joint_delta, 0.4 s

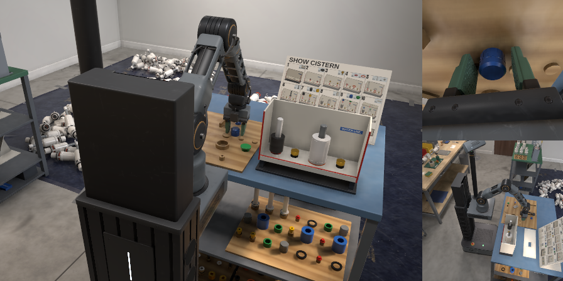R joints 2 42 98 0 40 -6, 537 -19 30, -1 0 -100, 7 -100 0, 50. Torso joints 483. Base. Camera -730 -365 701, 83 29 -48, 35 -94 3

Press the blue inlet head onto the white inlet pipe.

R500500500500500500472 B500500500
